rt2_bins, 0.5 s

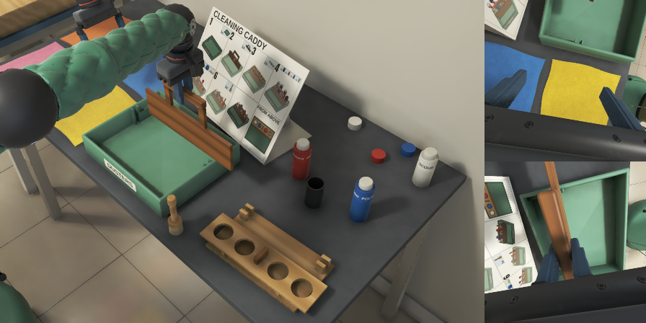R 828 -324 1061, 1 -1 -100, -98 -18 0, 18. L 795 43 1024, 7 -40 -91, -98 -17 0, 110. Base. Camera 329 -1262 1929, 40 56 -72, 81 -59 0

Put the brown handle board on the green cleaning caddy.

0 121 189 120 128 128 126 255 128 129 128 128 128 128 0 128 128 128
